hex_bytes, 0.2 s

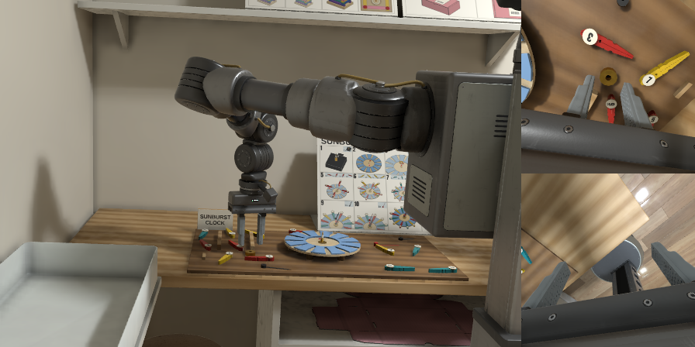R 730 230 1410, 0 100 0, 89 0 -45, 110. L -4 440 1430, 0 100 -1, -96 0 -30, 37. Camera 488, 1 19 98, 100 -5 0

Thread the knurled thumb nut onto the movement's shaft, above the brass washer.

80080080080080080000080A80B81B800800800AAB
